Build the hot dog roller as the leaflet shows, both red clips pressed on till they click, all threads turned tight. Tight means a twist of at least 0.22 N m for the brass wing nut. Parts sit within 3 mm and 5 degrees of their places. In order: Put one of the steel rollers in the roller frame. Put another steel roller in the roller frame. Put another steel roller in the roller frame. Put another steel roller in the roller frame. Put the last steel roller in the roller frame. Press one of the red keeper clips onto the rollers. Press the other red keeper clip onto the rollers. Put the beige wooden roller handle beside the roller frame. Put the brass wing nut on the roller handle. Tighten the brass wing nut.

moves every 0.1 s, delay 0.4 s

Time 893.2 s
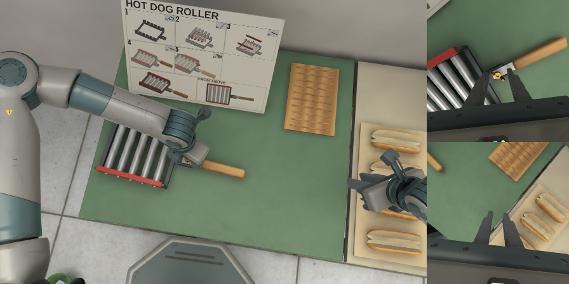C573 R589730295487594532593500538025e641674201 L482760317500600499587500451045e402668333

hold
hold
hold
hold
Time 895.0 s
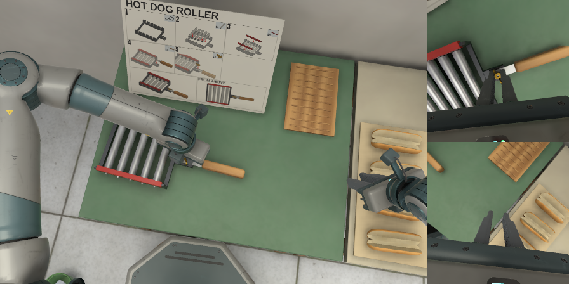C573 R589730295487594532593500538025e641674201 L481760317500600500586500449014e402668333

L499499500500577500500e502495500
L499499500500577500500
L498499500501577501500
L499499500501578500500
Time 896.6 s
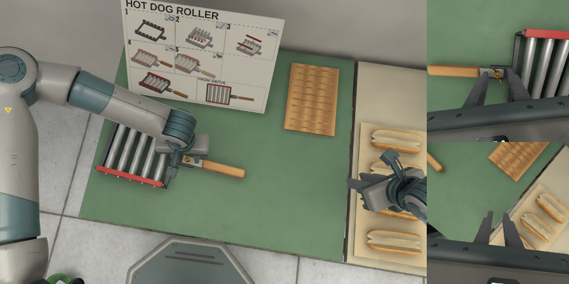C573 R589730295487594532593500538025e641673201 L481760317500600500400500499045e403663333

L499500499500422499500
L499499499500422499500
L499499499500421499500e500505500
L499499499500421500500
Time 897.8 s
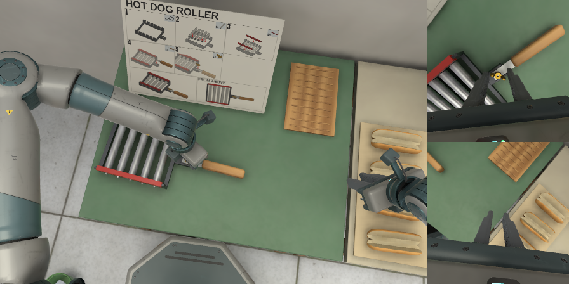C573 R589730295487594532593500538025e641674201 L481760317500600500578500437045e401668333

L499500499500571500495e503496500
L499500499500575500500
L498500500500577500500
L498500500500577500500e502495500
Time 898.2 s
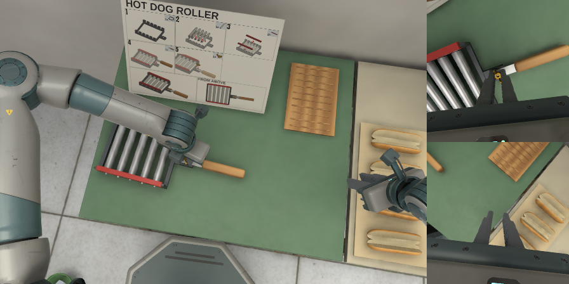C573 R589730295487594532593500538025e641674201 L481760317500600500585500448014e402667333

L498500500500577500500
L498500500500577501500
L498500500501578501500
L498500501501578500500e502496500
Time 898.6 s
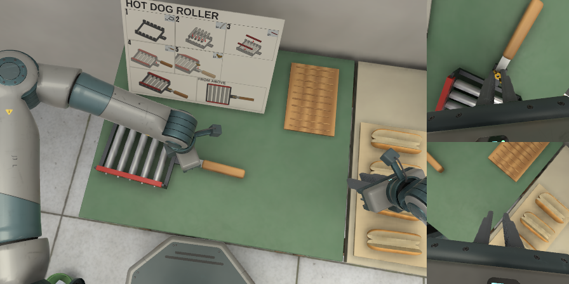C573 R589730295487594532593500538025e641674201 L482760317500600500525500403014e402666333

L498500501501578500500
L498500501501577500500
L499500501501577500500
L499499501501574500500e503496500
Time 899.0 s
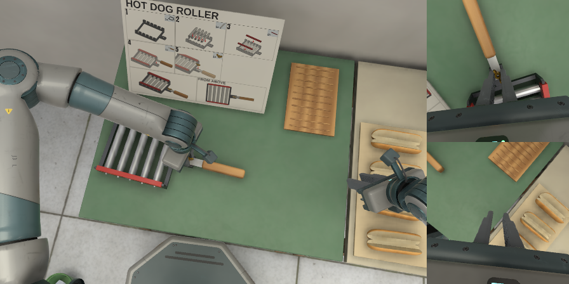C573 R589730295487594532593500538025e641673201 L482760317500600500446500416014e402665333

L499499501501555500500
hold
hold
hold
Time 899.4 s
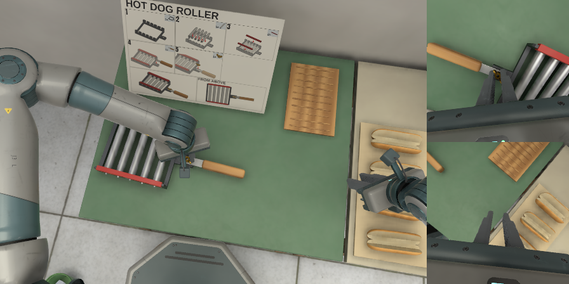C573 R589730295487594532593500538025e641673201 L481760317500600499401500483014e402664333

hold
hold
L499499501501481500510
L499499501501461500532e501502500
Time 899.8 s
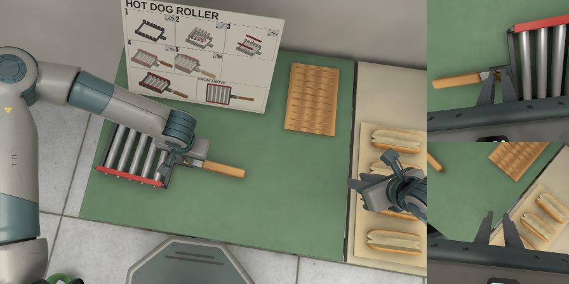C573 R589730295487594532593500538025e641673201 L481760317500600499404501530014e403663333

L499500500500440500500
L499499499500430500500e501502500
L499499499500425500500
L500499499500423500500
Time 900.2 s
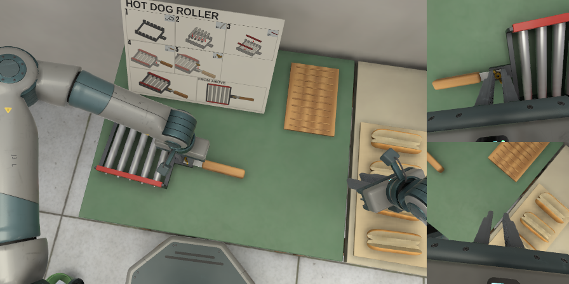C573 R589730295487594532593500538025e641673201 L481760317500600500404500528024e403663333

L500499499500422500500e499504501
L499499499500421499500
L499499499500421499500
L499500499500421500500e500504500
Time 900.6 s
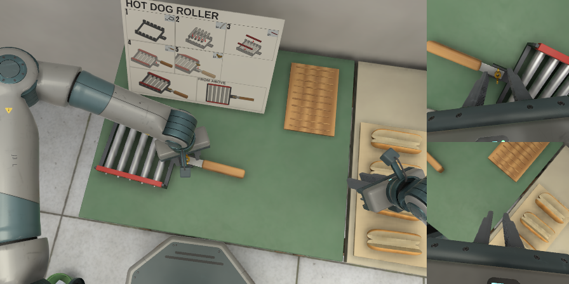C573 R589730295487594532593500538025e641674201 L481760317500600500407500462046e403664333

L499500499500422500500
L499499499500422500500
L499499499500422500500
L499499499500423500500e500505500
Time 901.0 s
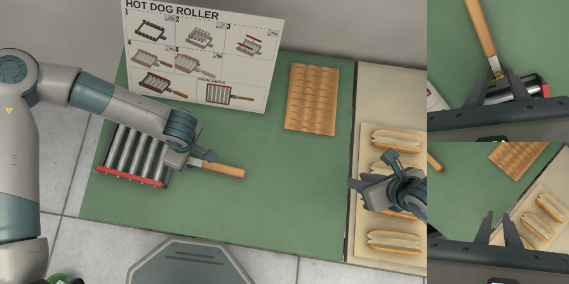C573 R589730295487594532593500538025e641673201 L481760317500600500466500406046e402665333

Re500498502 L499500499500429500500
L499499499501442500463
L499499499501472500500
L499500499501505500500
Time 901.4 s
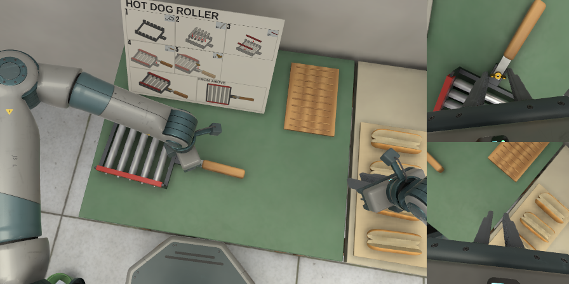C573 R589730295487594532593500538025e641674201 L481760317500600500547500412046e402667333

L499500499500538500500
L499500499500559500500
L499500499500571500495e501497500
L499500499500575500500
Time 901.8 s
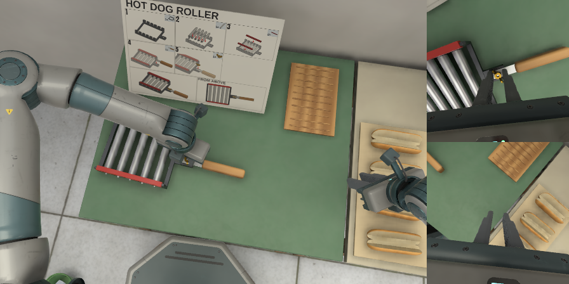C573 R589730295487594532593500538025e641674201 L481760317500600500591500459014e402667333

L499500499500577500500
L498500500500577500500e501495500
L498500500500577500500
L498500500500577500500
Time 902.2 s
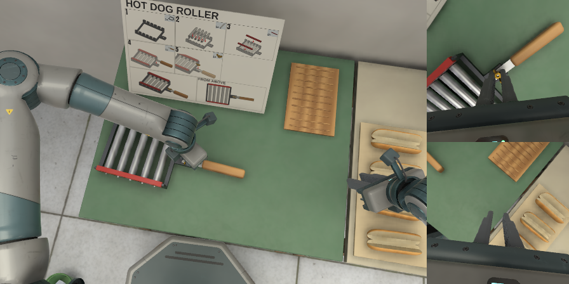C573 R589730295487594532593500538025e641674201 L481760317500600500562500421014e402667333

L498500500500577500500
L498500500501578500500e502496500
L498500500501578500500
L499500500501578500500
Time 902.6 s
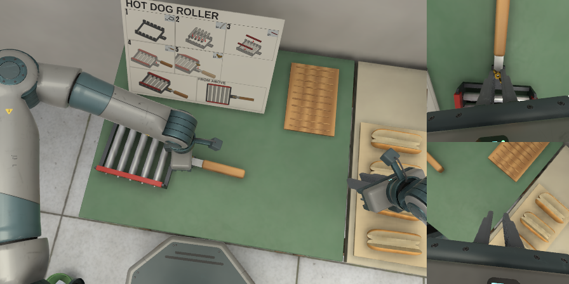C573 R589730295487594532593500538025e641673201 L482760317500600500484500401014e402665333

L499500501501577501500
L499499501501570501510e504495500
L499499501501535500504
L499499501501494500530
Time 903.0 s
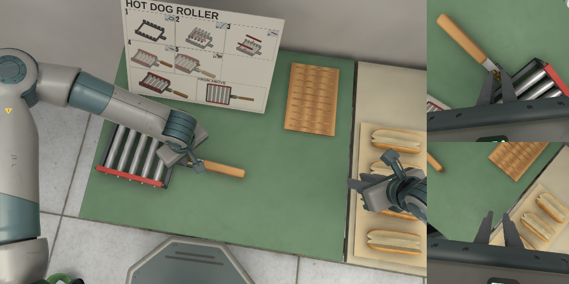C573 R589730295487594532593500538025e641673201 L481760317501600500417500445014e402664333

L499499499500456500500e502501500
L499499499500435500500
L499499498500426500500
L499499499500423500500e501503500
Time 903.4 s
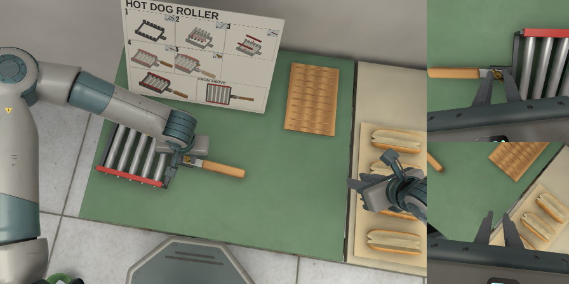C573 R589730295487594532593500538025e641673201 L481760317500600500401500515018e403663333

L499500499500422499500
L499500499500422499500
L499499499500422499500
L499499499500422500500e498505501
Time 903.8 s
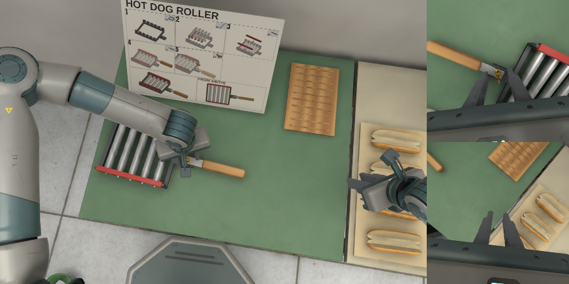C573 R589730295487594532593500538025e641674201 L481760317500600500408500462046e403664333

L499499499500421500500
L499499500500421500500
L499500499500421500500e501505500
L499500499500423500500
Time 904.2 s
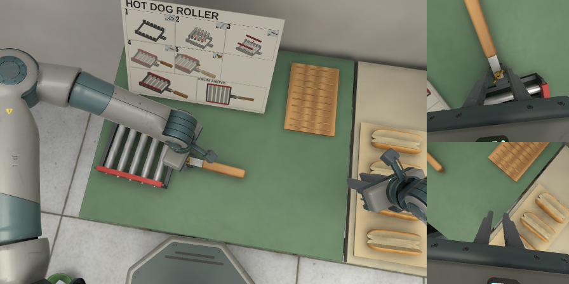C573 R589730295487594532593500538025e641674201 L481760317500600500466500406046e402665333

L499499499500430500500
L499499499500440500500
L499499499501459500500
L499500499501477500500
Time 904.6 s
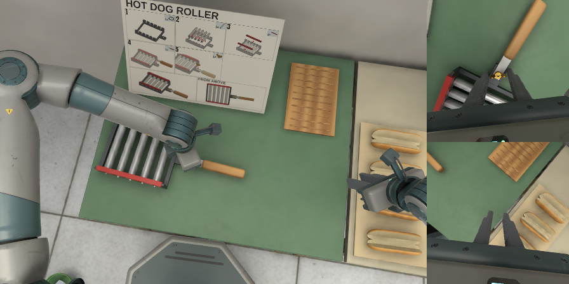C573 R589730295487594532593500538025e641674201 L481760317500600500548500412046e402667333

L499499499
hold
hold
hold
